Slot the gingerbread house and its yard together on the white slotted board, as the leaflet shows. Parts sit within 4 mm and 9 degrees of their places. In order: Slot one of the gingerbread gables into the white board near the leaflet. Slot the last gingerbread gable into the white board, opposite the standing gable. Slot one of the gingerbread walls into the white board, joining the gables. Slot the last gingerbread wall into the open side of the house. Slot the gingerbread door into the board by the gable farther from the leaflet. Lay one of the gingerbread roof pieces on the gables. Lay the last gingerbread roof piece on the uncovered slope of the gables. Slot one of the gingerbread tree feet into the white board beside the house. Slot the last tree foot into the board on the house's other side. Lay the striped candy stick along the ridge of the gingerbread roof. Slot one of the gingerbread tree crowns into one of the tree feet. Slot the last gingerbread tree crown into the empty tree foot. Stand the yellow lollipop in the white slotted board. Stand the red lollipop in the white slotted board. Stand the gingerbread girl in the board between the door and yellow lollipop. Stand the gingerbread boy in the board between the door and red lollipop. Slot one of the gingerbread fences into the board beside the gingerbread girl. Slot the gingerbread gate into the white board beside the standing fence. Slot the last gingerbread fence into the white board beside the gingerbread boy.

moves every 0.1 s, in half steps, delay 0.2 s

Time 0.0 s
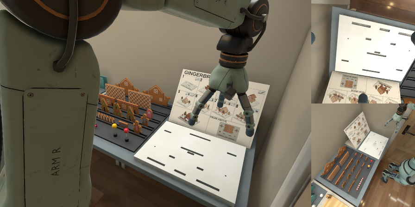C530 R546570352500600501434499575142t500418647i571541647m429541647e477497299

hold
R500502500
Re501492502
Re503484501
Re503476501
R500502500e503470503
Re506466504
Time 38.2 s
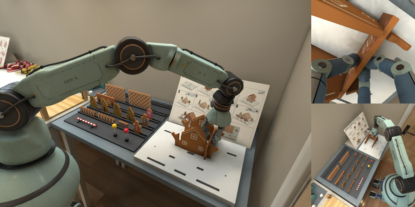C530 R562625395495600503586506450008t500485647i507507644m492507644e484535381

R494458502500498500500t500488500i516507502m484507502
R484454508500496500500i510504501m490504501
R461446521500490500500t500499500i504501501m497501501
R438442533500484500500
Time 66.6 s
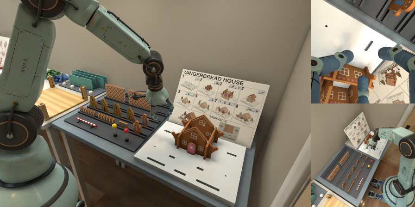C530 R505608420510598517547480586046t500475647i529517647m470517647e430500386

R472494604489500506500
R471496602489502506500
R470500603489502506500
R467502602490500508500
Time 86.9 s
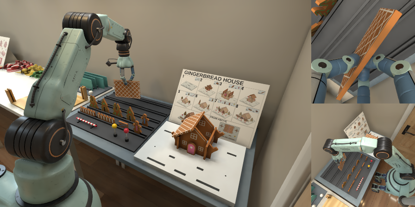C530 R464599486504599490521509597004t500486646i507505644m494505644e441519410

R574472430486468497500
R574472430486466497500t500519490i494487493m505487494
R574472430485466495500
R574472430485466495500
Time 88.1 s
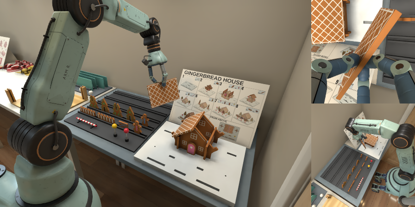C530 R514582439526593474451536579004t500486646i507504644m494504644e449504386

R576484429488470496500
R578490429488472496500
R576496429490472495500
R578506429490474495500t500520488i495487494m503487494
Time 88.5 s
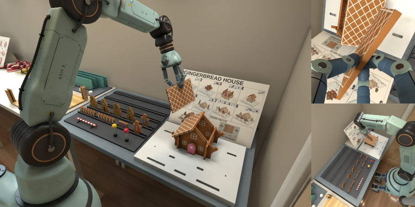C530 R531579423534590473436543563004t500486646i507504644m494505644e450501380

R571516431490478497500
R542512459495486498500
R515504488
R501500502
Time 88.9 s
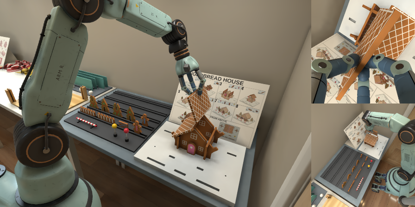C530 R545581410540588474427548549004t500486646i507505644m493505644e453501376

hold
hold
hold
R526522473497494499500
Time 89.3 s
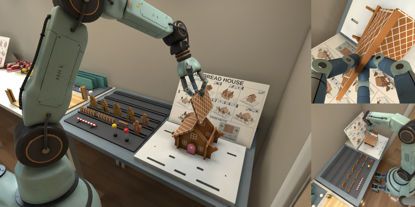C530 R545581410541588474427548549004t500486646i507505644m493505644e453501376

R551548447496490499500
R553564442497492499500
R542568453
R523556475
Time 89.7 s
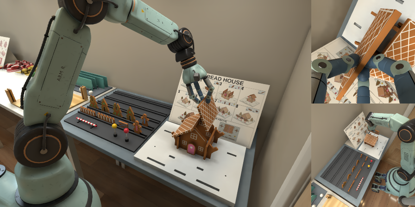C530 R553590402542587475425549544004t500486646i507505644m493505644e458502376

R510542488
R503522497
R500508500
hold
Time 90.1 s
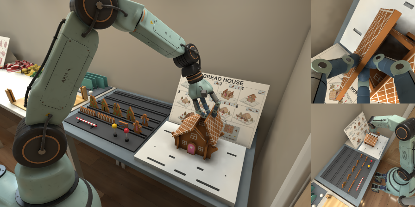C530 R557599398543587475425550544004t500486646i507505644m493505644e462505377

hold
R496512501
R494522502501502497500
R494522502
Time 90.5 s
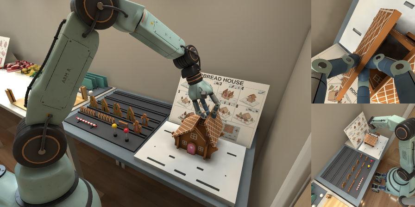C530 R556600398543587475425550544004t500486646i507505644m493505644e462505377

R494516502499500496500
R496512501496500495500
R498510501
R501504502499500498500
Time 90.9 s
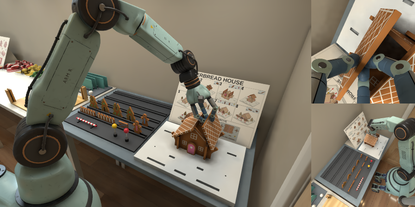C530 R555604399545585474427552544004t500486646i507505644m493505644e463506378

hold
R500500500
hold
R500502500t500516492i496490496m504494497
Rt500505498i499497499m501497499
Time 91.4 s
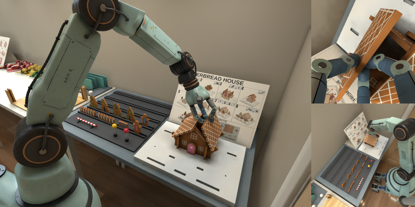C530 R555605399546585473428553544004t500486646i507505644m493505644e463506379

R500502500t500499500i501500500m499500500
R498504501502500506500t500497500i503501500m497501500
R498504501506500511500t500495500i505502500m495502500
R500502500510500516500t500483499i518510501m481510501
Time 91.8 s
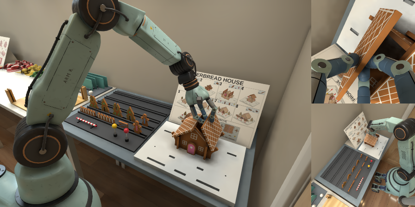C530 R555605399545586474427552544007t500484647i508506644m493506644e463506379

R498500501511500519500t500479499i524513501m476512501
R494496502511500519500t500486500i517509502m482509502
R492492503511500519500t500495500m491504501
R493492505511500519500
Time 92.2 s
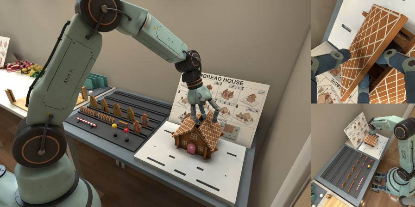C530 R554605400534592480421539548050t500465646i528516646m473516646e465506377

R493492505511500517500t500501500
R493490505507500514500
R492488503507500512500
R496482501507500512500
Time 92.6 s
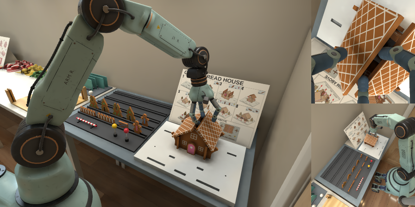C530 R552603401522597487417525550052t500466646i530517646m471517646e467507376

R496476501507500512500
R491476505505500507500
R484478510
R461486521501506502500
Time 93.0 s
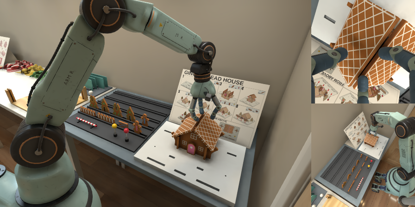C530 R551599402514599492416517551052t500466646i530517646m470517646e467506375

R438492533503512501500
R420498544503516501500
R411504548503520501500
R408508551503524501500
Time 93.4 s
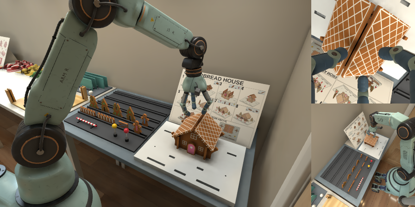C530 R538597408513599492420515558052t500466646i530517646m470517646e459502375

R408508551503528501500
R406510552503530503500
R408510551505530502500
R409510553505532502500
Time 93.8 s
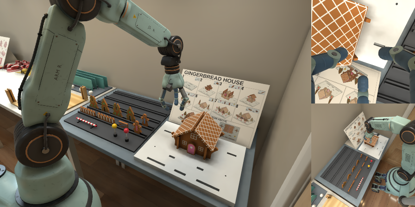C530 R518599419511599491433514573052t500466646i530517646m470517646e450499375

R407510553503534503500
R410512550503534503500
R409514553505534502500
R407512555505536502500
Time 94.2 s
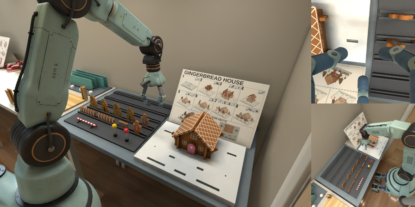C530 R498601430509599491453512587052t500466646i530517646m470517646e444498377

R407512555505536502500
R411512554505536502500
R411512554505536502500
R410512556505536502500
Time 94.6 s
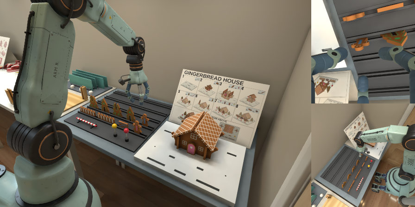C530 R478604442506600493477509597052t500466646i530517646m470517646e440498379

R413514558505536502500
R413514558506536504500
R409514559508534504500
R409514559505532502500
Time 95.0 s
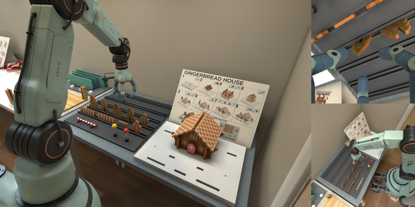C530 R459606454503600494504506600052t500466646i530517646m470517646e437500385

R411512560505532502500
R413514560505532502500
R413514560505530502500
R411516560505526502500
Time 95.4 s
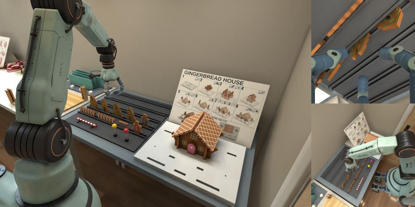C530 R439609467501600497528503596052t500466646i530517646m470517646e432504393

R413516560504524501500
R413520558503522501500
R417520552503520503500
R433518537
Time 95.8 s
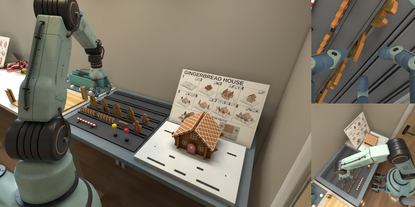C530 R420613479501600498546501589052t500466646i530517646m470517646e426511403

R449514525503504501500
R474508512
R493504505
hold
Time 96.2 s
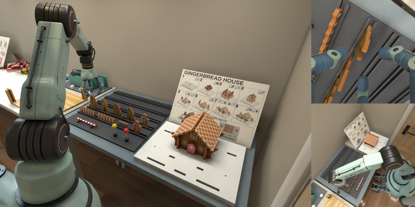C530 R408616485500600499550500586052t500466646i530517646m470517646e421515408

hold
R500518500t500505500i495497500m505498500
R500538500t500511500i490494500m510495500
R502548499t500511500i490494500m510494500
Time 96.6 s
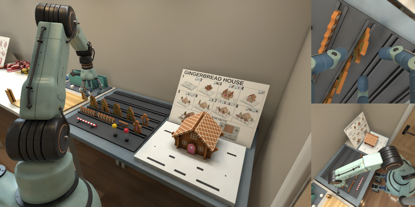C530 R408617485500600500550500586051t500467646i529517647m471517646e421516409

R501548497t500511500i489494500m510494500
R499546498t500511500i489494500m510494500
R500542500500498500500t500511500i490494500m510494500
R500524500t500502499i496498498m503498498
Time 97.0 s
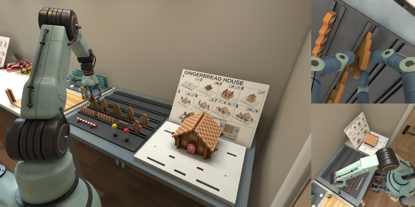C530 R408628485500600500550500586023t500481646i517510647m483510647e421519412

Rt500507497i490494495m510494495
Rt500512494i485491490m515491491
R500500500t500516492i482489488m518489489
Ri486490490m514491491
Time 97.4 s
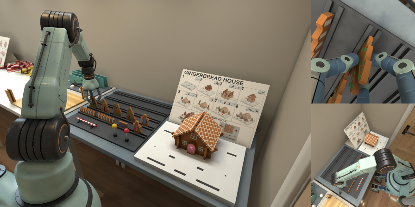C530 R408631485500600500550500587007t500486645i508506644m492506644e421520413

Rt500515492m512491492
Rm511491492
hold
hold
hold
Ri488490492m511490492
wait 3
Ri489489491
R500496500
R500478500
R502454499
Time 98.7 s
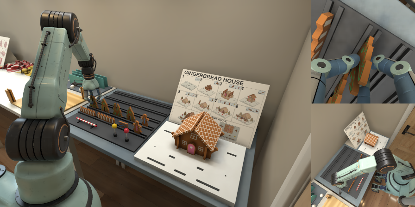C530 R408631485500600500549500587004t500487645i506505644m494505643e421520413

R508430497
R516416492m510489492
R530414483
R545420473
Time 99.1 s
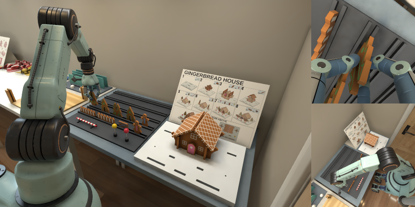C530 R410619484500600500549500587004t500487645i506505644m494505643e422514408

R561432463502500499500i490488492
R573442454
R581452449503502497500
R585462447
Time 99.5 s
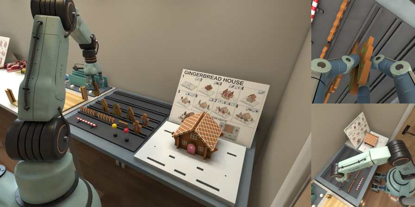C530 R421603478500600501549499587004t500486646i506505644m494505643e427505396

R587470447503500497500
R591476445503500497500
R591482445502500495500
R589486446504500494500i491488491m509489492
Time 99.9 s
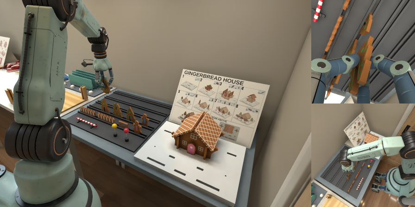C530 R439595466501600505550495587004t500486646i506505644m494505643e432498382

R589490446505500496500
R591490445505500496500
R594492442505500496500
R592494443505502496500
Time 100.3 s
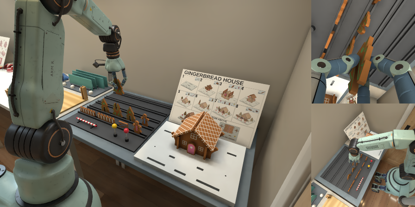C530 R459592455504600508550491586004t500486646i506505644m494505643e434495372

R590494444504502494500
R591494445504500494500
R591494445504500494500
R593492445504500494500t500516491i492488492m508489493
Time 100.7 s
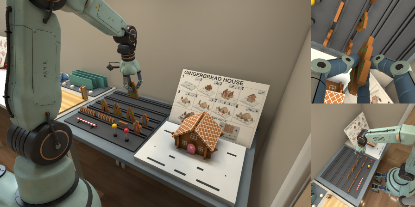C530 R479591442506599513550486586004t500486646i506505644m494505643e434493366

R593492445505500496500
R595492444505502496500
R595494444505502496500
R585494447504500494500
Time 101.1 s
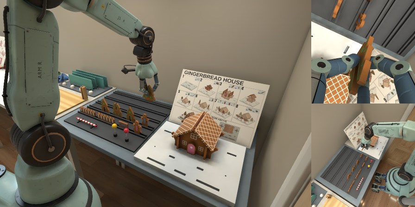C530 R499589431509598517549481585004t500486646i506505644m494505643e436493365

R554496467
R517498489
hold
hold
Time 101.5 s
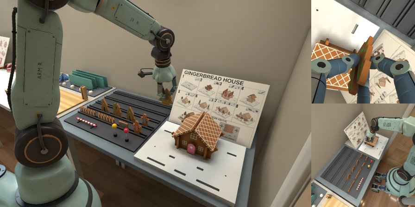C530 R514588422511597520549477584004t500486646i506505644m494505643e439494366

hold
Ri493488493m507488493
R521498488502500499500
R558496466504500499500
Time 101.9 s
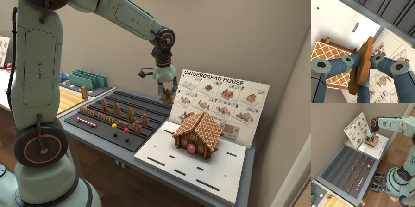C530 R514588422512597519549477584004t500486646i506505644m494505643e439494366

R584496450506502498500
R595498444505502496500
R593500445505500496500
R593504447505500496500
